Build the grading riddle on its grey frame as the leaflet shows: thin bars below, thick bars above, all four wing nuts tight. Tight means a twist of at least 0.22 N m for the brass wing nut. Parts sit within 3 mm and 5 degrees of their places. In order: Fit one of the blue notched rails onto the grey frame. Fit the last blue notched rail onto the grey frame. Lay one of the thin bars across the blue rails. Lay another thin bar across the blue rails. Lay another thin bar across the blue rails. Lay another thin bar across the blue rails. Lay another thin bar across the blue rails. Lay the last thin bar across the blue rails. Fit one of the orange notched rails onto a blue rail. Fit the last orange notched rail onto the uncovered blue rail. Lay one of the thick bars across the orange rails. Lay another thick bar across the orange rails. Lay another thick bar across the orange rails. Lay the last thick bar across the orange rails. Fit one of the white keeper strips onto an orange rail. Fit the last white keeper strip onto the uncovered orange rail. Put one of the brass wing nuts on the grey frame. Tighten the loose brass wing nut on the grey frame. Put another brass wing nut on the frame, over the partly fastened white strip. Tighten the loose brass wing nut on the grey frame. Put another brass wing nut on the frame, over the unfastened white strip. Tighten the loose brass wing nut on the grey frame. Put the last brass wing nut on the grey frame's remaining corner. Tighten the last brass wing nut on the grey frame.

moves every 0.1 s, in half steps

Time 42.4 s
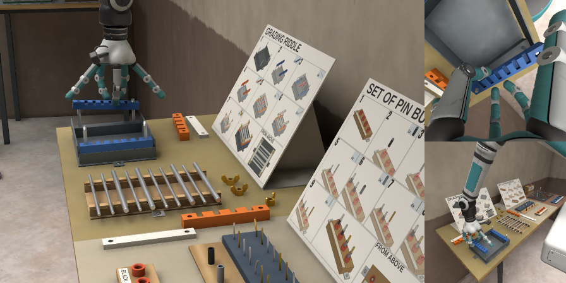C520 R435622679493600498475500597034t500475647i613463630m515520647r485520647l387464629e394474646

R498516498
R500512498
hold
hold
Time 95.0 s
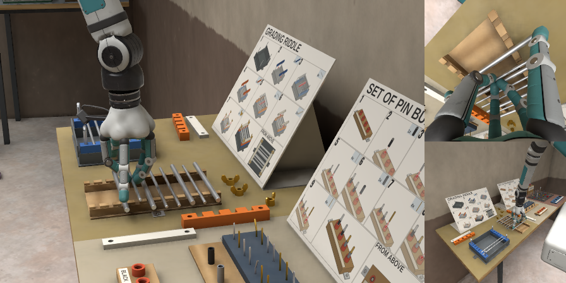C520 R457632576504600501597496525003t500490646i596468642m506507646r493507646l404469643e409480585

R486446537499500506500
R480456566499498510500
R473474592499498514500
R472484604498500518500
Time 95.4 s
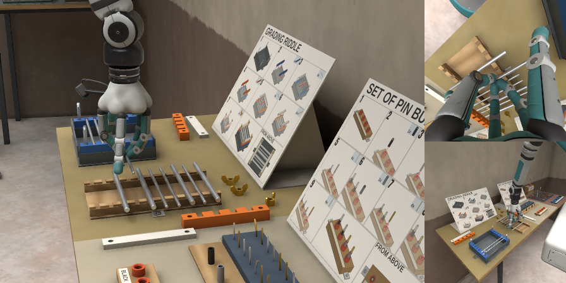C520 R452624591496600500597504526003t500490646i596468642m506507646r493507646l404469643e406473594

R472486604498500518500
R470486602499500516500
R468486603499500516500
R468486603499500516500
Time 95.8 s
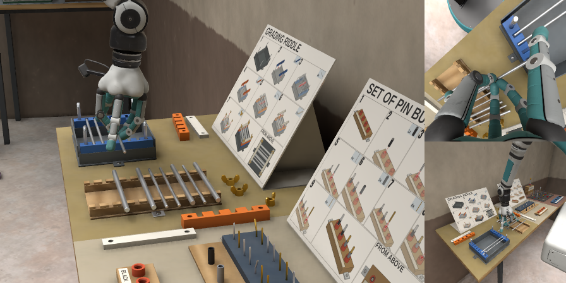C520 R446622614484599498595516525003t500490646i596468642m506507646r493507646l404469643e405472608

R470486604498500518500
R470486602500500518500
R472486602500500516500
R470486602500500516500
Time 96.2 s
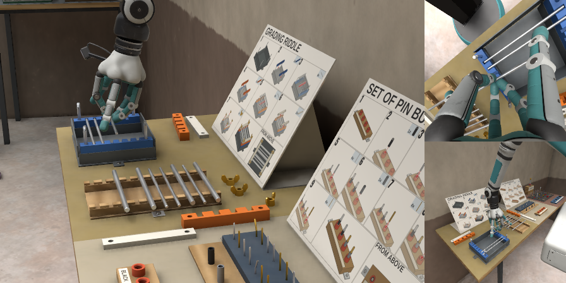C520 R440619636472596496593528525003t500490646i596468642m506507646r493507646l404469643e404473621

R471488600499500516500
R476504588499500514500
R479524570501500512500
R488540539501500508500
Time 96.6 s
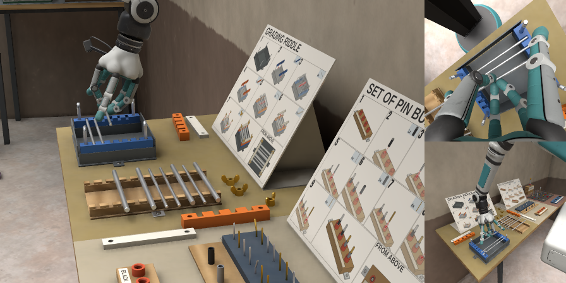C520 R434621653463593495590537525003t500490646i596468642m506507646r493507646l404469643e404478632

R495546512
R498538498
R500524496
R500510498
